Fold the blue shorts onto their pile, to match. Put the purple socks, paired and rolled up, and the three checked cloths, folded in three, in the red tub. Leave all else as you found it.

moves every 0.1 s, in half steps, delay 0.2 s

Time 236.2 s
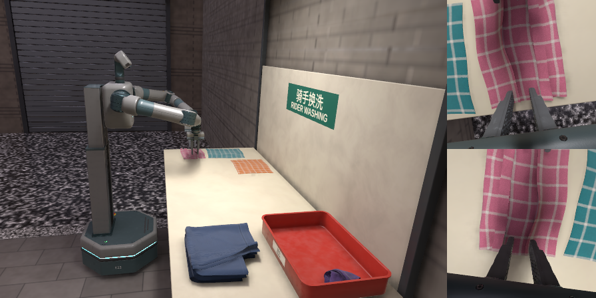C517 R453692824497599512598500520031e445602734 L443692871502599488402499480032e382597934

R504524498 L502524500
R502520498 L500520498
R500514498 L500514498
R498508498 L500508498
hold
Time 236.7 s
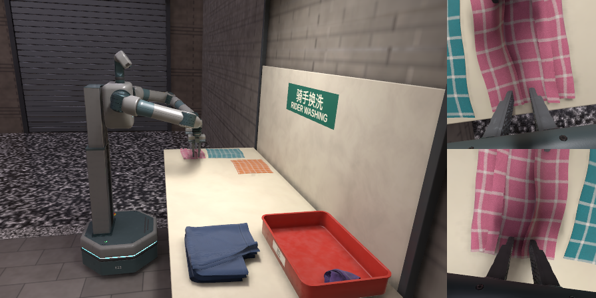C517 R454696824498599512598500520031e445605735 L444696871502599488402500480032e383600933

L498500498
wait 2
R498500498
L498500498
R498504500 L498502498
L498504498
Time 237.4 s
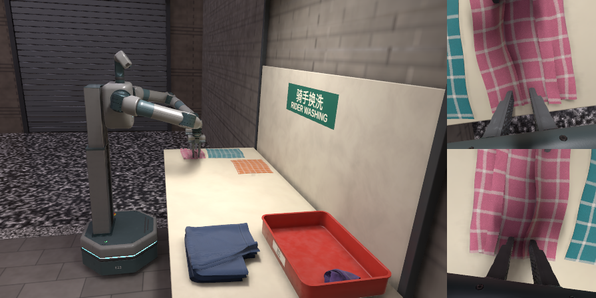C517 R453697824498599512598500520031e445606735 L444697871502599488402500480032e383600933

R498504500 L498504498
R500504498 L498504498502500500497
L498504498500500500509
hold
R500504498500500500505 L500502498500500500507
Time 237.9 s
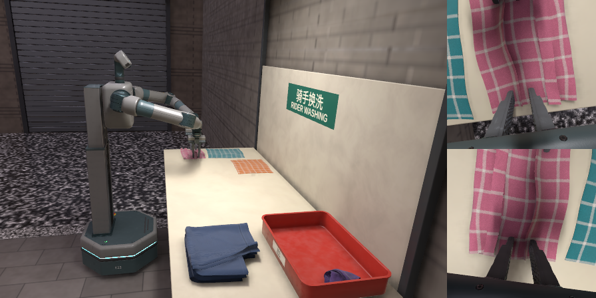C517 R453697824498599512598500520031e444606735 L444697871502599488402500480031e383601933

R502502500 L502502498
R506502500500500500510 L506502500500500500506
R508502500 L508502500
R508502500502500500505 L508502500500500500505
R508502500 L508502500
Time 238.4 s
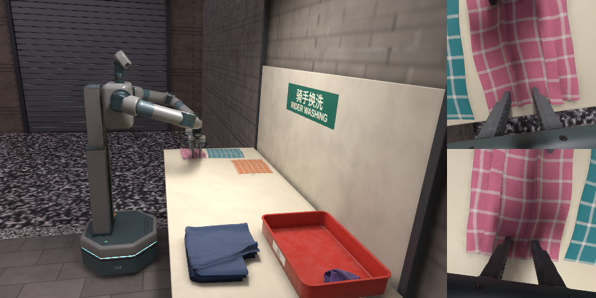C517 R454697824498599512598500520042e444606735 L445697871502599488402500480042e383601932

R506502500500500500506 L508502500500500500506
R508502500 L508502502
R508502500500500500506 L508502502500500500506
R508502500 L506502502
R506500498 L506500500
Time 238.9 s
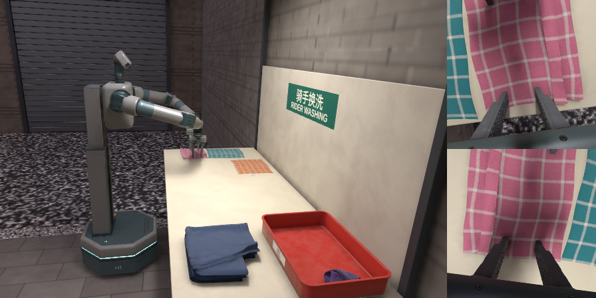C517 R456697824498599512598500520059e444606736 L446697871502599488402500480059e384601932

R504496498 L504496500
hold
R500496498
hold
hold
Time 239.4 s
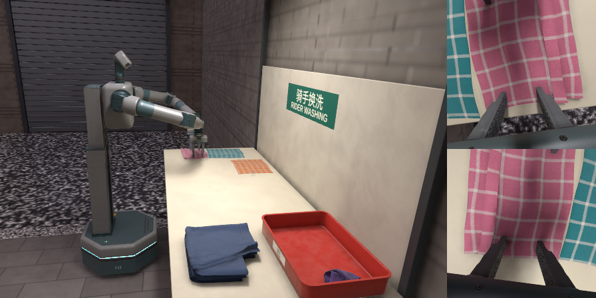C517 R457697824498599512598500520059e444606736 L447697872502599488402500480059e384601932

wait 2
R498494498 L498494498
R498490498500500500497 L498490498500498500497
R496486496 L494484498
R492486496500500500496 L492484496502498500496
R488486496 L488486496
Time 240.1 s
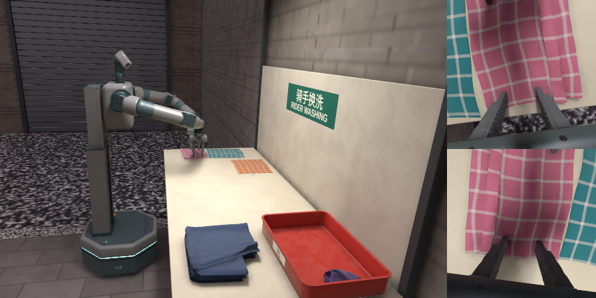C517 R457696824498599512598500520056e445605735 L447696872502599488402500480056e384600932

R484488496500500500497 L484488494502500500497
R482492494 L480490496
R480494494 L478492494
R482496494 L480494494
R484496494 L484496494
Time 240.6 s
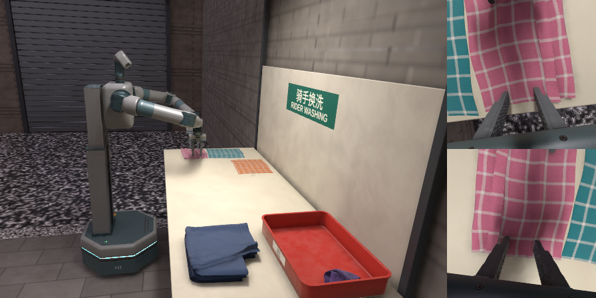C517 R454694824498599512598500520049e445604734 L444694871502599489402500480049e383599933

L490498496
hold
hold
hold
R498502498 L500500498
R500504500 L500504498
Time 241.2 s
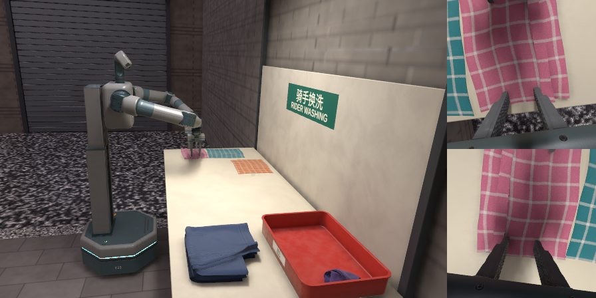C517 R452694823498599512598500520049e445604734 L443694871502599489402500480049e382599934

R502508500 L502506498
R502508500 L502508498498500500500
R502510500 L502508500
R502508498 L502508500
R500506498502498500500 L500506500
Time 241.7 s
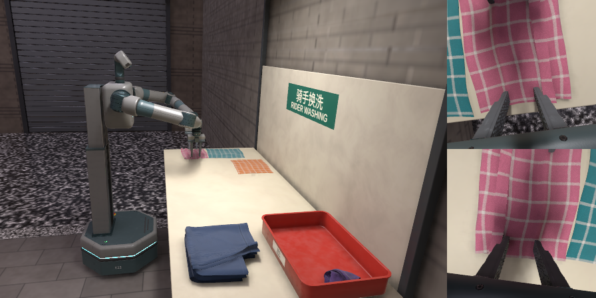C517 R453695824498599512598500520049e445605734 L443695871502599488402500480049e382600933

hold
hold
R498498498500500500500
hold
hold
hold
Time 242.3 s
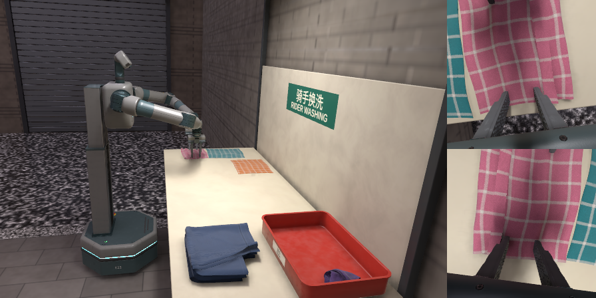C517 R453696824497599512598500520049e444606734 L443696871502599488402500480049e382601933

R500502498 L498500496
R500504498 L498502496
R498506500 L498504496
R498506500 L500506498
R498506500 L500506498
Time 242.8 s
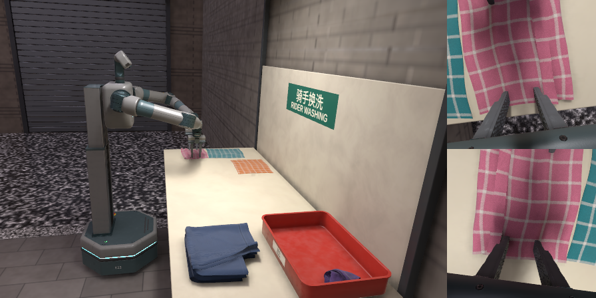C517 R453697824497599512598500520049e444606734 L443697871502599488402500480049e382601933

R498508498 L500506498500502498497
R498506498
R498506498500500502494 L498506498500500500495
hold
L498504498
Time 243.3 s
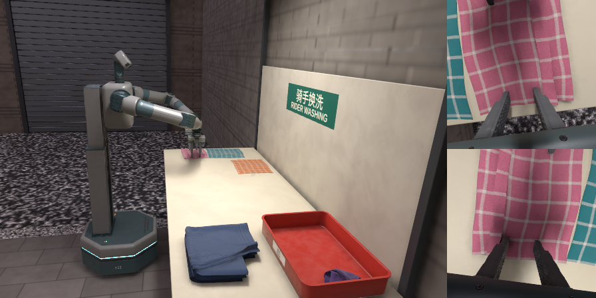C517 R453697824497599512598500520043e444606735 L443697871503599488402500480043e382601933

R498504498
R498504498500500500495 L498504498500500500494
hold
R498504498500500500494 L498502500500500500495
hold
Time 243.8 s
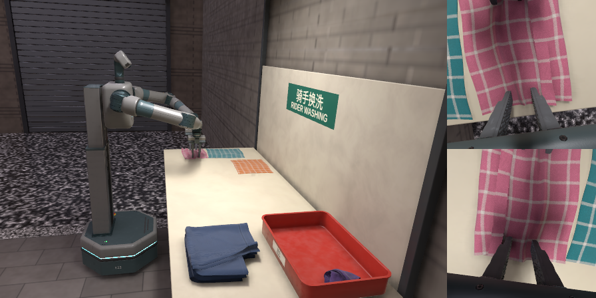C517 R453697824498599512598500520032e444606735 L443697871502599488402500480033e383601933

R498504498500500502495 L498504500500500500494
hold
R498506498500500500494 L498504500500500500494
hold
R498504498500500500494 L498502498500500500495
